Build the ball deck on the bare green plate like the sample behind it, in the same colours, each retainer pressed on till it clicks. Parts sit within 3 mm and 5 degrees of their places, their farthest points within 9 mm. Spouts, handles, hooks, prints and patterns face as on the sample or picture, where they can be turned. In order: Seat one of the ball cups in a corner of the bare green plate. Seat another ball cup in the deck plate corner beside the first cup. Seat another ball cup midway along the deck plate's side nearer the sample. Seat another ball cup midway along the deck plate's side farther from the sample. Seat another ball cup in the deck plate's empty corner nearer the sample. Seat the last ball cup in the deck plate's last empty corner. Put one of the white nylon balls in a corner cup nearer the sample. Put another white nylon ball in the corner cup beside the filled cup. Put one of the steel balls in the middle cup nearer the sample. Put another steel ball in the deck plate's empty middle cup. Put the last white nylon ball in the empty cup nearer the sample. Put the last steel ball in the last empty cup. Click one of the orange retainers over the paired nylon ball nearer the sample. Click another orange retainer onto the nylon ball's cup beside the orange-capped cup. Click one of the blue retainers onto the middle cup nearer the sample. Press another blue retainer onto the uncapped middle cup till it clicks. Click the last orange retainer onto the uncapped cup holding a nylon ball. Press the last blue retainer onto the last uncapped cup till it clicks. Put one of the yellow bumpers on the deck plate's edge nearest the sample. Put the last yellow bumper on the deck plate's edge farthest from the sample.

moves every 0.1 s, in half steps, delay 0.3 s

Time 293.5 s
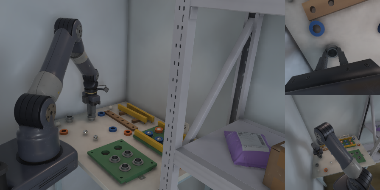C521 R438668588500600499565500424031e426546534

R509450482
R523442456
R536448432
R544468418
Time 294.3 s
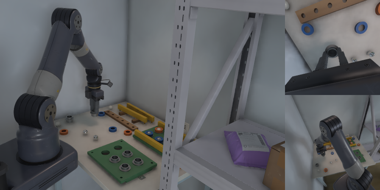C521 R444657578499600500565501424031e429535521

R550498409
R550498409
R548498410
R548500410
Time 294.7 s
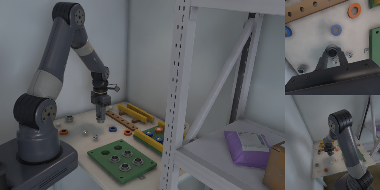C521 R455656558500600500565500424031e434529511

R551500411
R551502411
R549504412
R541514422
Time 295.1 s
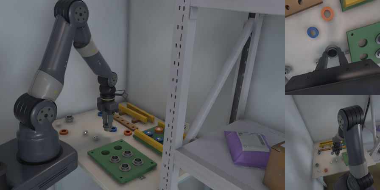C521 R467656536500600500565500424031e439526501

R535522438
R522520464
R510514486
R501508497
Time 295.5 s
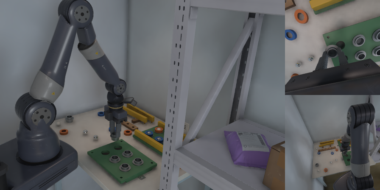C521 R476657519500600500565501424031e445525492

hold
R500498500
hold
hold
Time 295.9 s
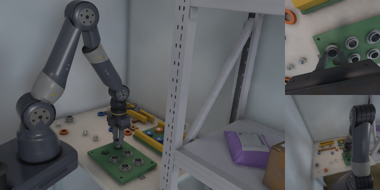C521 R480661512500600500565500424031e449527492

hold
R498500501
hold
hold
R500498500
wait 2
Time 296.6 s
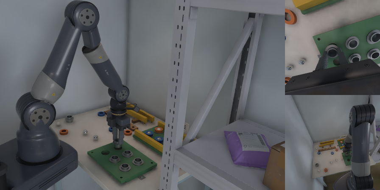C521 R480661513500600500565500424031e449527492

R499504498
R499510496
R501512497
R499510498
R500512500
R500514500
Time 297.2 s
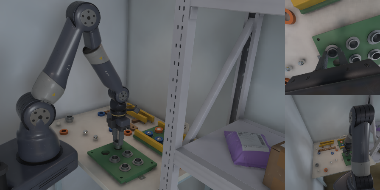C521 R480663512500600500565500424031e450527493

R500516500
R499514498
R499508498
hold
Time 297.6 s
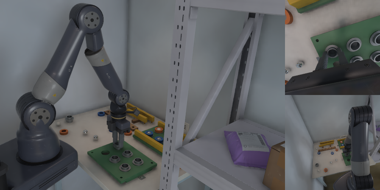C521 R480666512500600500565500424031e452529494

hold
R499500498500500500515
hold
hold
R500500500
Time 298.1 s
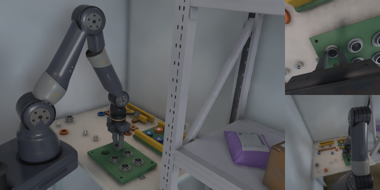C521 R480667512500600500565500424031e454530495

hold
hold
R498482501
R497452502
R479442519
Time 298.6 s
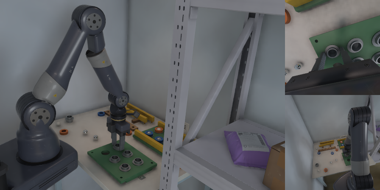C521 R480668512500600500565500424046e454530495

R449460546
R429480569
R421494577
R418498579
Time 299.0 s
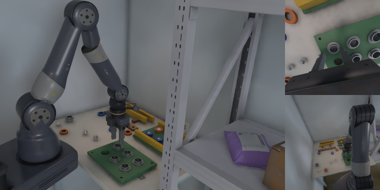C521 R479661513500600500565500424046e447526492

R419500576
R419500576
R420500578
R418500579
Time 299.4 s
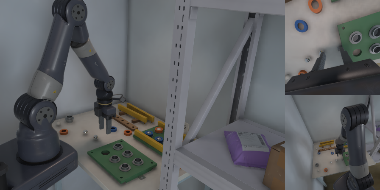C521 R464657528501600499565499424046e436524499

R420502578
R420502578
R420500578
R419500576
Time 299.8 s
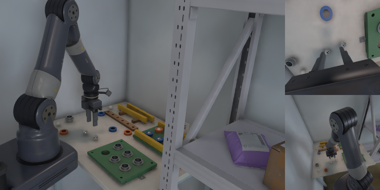C521 R444657547501600499565499424046e428526507

R420502578
R423506576
R429510569
R444514552
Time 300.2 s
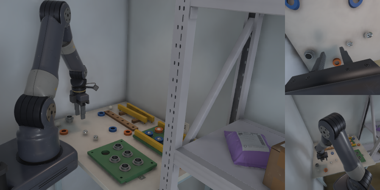C521 R428657562501600499565499424046e419529516

R468518528
R488514511
hold
hold
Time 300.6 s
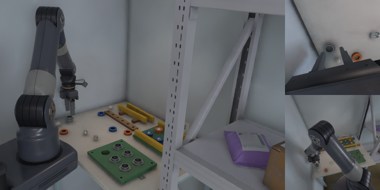C521 R412659578501600499565499424046e411536525

hold
hold
hold
R503498498
hold
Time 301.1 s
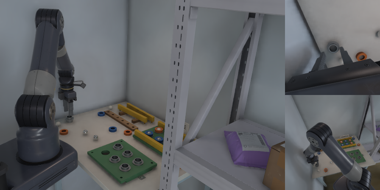C521 R409661581500600500565499424046e410537527

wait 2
R502516496
R504534495
R505536497
R503522498
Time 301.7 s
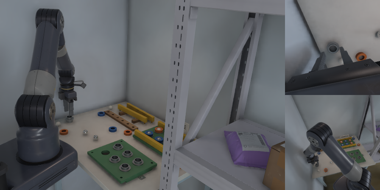C521 R409661580500600500565499424046e410537527

R501510497
hold
hold
hold
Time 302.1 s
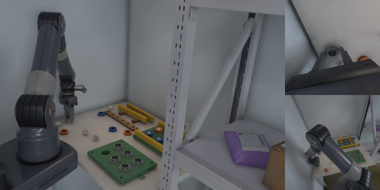C521 R410668580500600499565499424046e411541531

R502498499501500502460
R502498499501500502460
R501498497500500500460
R501500497500500500466
hold
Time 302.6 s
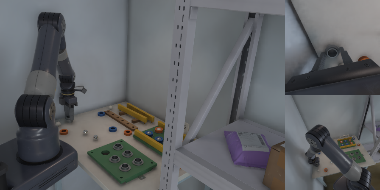C521 R410668580500600500565500424043e411541531

hold
R504484495
R508458487
R524442467
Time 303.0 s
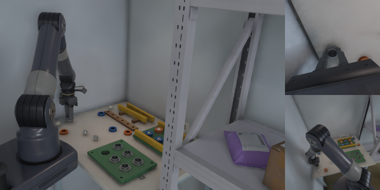C521 R410668580500600500565500424031e411541531

R543444442
R558458421
R562478413
R565492411
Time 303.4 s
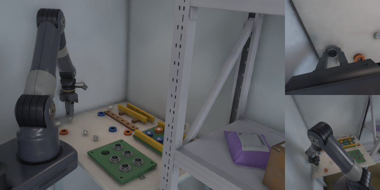C521 R411663578500600500565500424031e412536525

R566498412
R565500411
R567500409
R567498409
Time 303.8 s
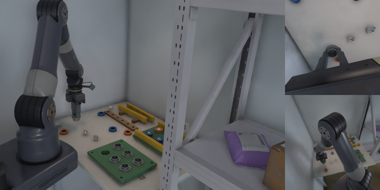C521 R425656559499600500565501424031e419527512

R565498411
R567498409
R567500409
R567500409
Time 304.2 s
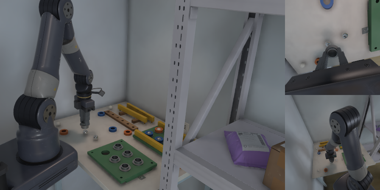C521 R440656540499600500565501424031e425523502

R565500411
R565506413
R562516420
R546522440498500497500
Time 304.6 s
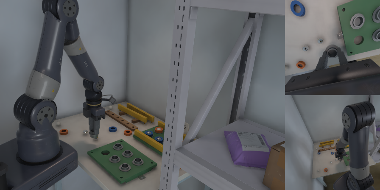C521 R454656520499600501565501424031e432521492

R525522466
R510516486
hold
hold
